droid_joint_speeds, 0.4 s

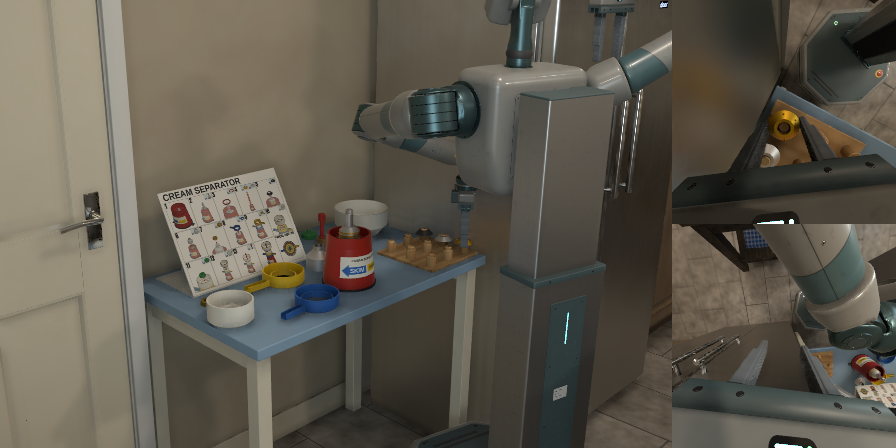R joints 51 135 3 131 154 -108 31, 132 -397 618, 0 0 -100, 0 100 0, 60. L joints 78 -9 -115 94 -104 69 -22, 410 -162 39, -1 1 -100, -77 64 1, 57. Torso joints 785. Base. Camera -1439 1388 883, 82 -48 -32, -51 -86 0

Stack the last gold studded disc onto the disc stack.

[-0.01, 0.00, 0.01, 0.00, 0.00, 0.00, 0.00, 0.53, 0.32, 0.31, 0.11, 0.55, 0.14, 0.08, 0.14, 0.59, -0.001, 0.000, 0.000, 0.000]
